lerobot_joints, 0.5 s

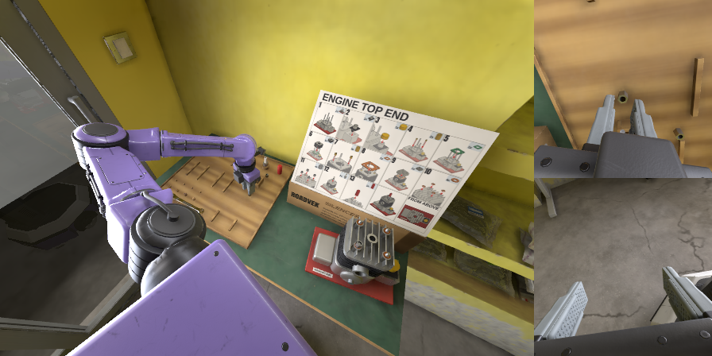R joints 16 26 53 51 -59 -52 36, -100 -287 486, -82 0 -57, 0 100 0, 94. L joints 61 98 97 118 -73 -82 -134, 363 448 874, 0 0 -100, 0 100 0, 23. Torso joints 778. Base. Head 48 50. Camera 102 57 1490, 43 47 -77, 74 -68 0
{"right_j1.pos": 16.2, "right_j2.pos": 26.4, "right_j3.pos": 52.7, "right_j4.pos": 50.7, "right_j5.pos": -58.6, "right_j6.pos": -51.9, "right_j7.pos": 36.2, "right_grip.pos": 100, "left_j1.pos": 61.2, "left_j2.pos": 98.0, "left_j3.pos": 97.5, "left_j4.pos": 118.3, "left_j5.pos": -72.9, "left_j6.pos": -82.4, "left_j7.pos": -134.5, "left_grip.pos": 24, "t1.pos": 778.1, "forward.pos": 0.0, "left.pos": 0.0, "turn_left.pos": 0.0, "pan.pos": 47.5, "tilt.pos": 50.0}

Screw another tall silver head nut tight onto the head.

{"right_j1.pos": 16.1, "right_j2.pos": 26.4, "right_j3.pos": 52.7, "right_j4.pos": 50.7, "right_j5.pos": -58.6, "right_j6.pos": -51.9, "right_j7.pos": 36.2, "right_grip.pos": 100, "left_j1.pos": 60.1, "left_j2.pos": 95.5, "left_j3.pos": 94.3, "left_j4.pos": 116.0, "left_j5.pos": -77.2, "left_j6.pos": -77.6, "left_j7.pos": -143.0, "left_grip.pos": 24, "t1.pos": 778.1, "forward.pos": 0.0, "left.pos": -0.1, "turn_left.pos": 0.0, "pan.pos": 47.5, "tilt.pos": 49.9}
